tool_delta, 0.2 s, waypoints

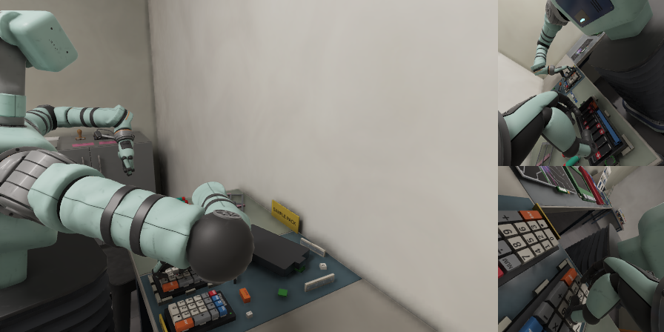R -168 463 599, -7 98 18, -86 3 -51, 15, tips 15 19 91, 14 58 92, 5 37 56. L -402 342 958, 0 100 0, -55 0 83, 17, tips 14 -19 91, 14 -60 92, 5 -37 62. Base. Camera 1297, 1 30 95, 100 -2 0

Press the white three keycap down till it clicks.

R501491501503520500502t500499500i500501500m500500504 L500500500500500500501t500501500i499500501m500500500 B500500500
